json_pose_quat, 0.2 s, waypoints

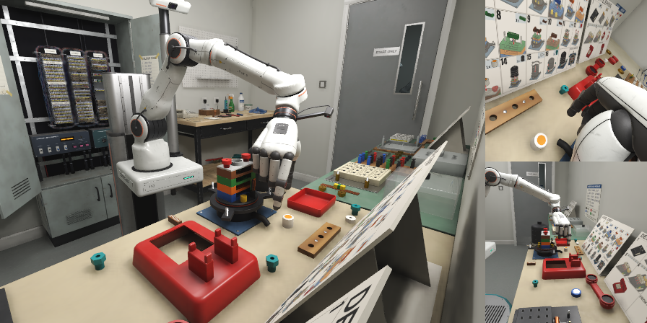R 716 112 94, -1 -1 -100, 51 -86 0, 75, tips 22 1 177, 21 133 178, 8 61 105, -14 57 94, -30 55 84. Base. Camera 1123 -361 361, -74 61 -29, 63 77 1
{"arm": {"position": [0.716, 0.112, 0.094], "rotation": [0.002, 0.965, 0.262, -0.004], "gripper": 0.075, "thumb": [0.022, 0.001, 0.177], "index": [0.021, 0.133, 0.178], "middle": [0.008, 0.061, 0.105], "ring": [-0.014, 0.057, 0.094], "little": [-0.030, 0.055, 0.084]}, "base": [0.000, 0.000, 0.000]}

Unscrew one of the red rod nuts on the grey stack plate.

{"arm": {"position": [0.713, 0.111, 0.101], "rotation": [0.003, 0.968, 0.250, -0.005], "gripper": 0.061, "thumb": [0.022, 0.013, 0.177], "index": [0.021, 0.122, 0.178]}}
